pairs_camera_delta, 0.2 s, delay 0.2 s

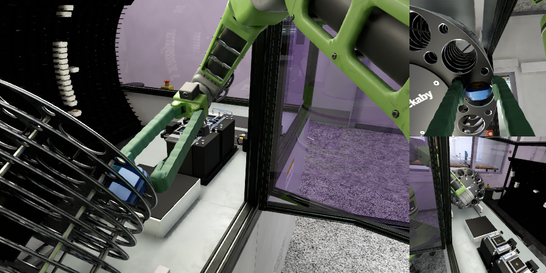R -110 61 510, -40 63 -67, 91 21 -35, 60. Camera 547, -1 -92 -40

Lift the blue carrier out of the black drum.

position x=+0 y=+0 z=-2 rotation rx=-0.4 ry=+0.0 rz=+0.0 grip=-40
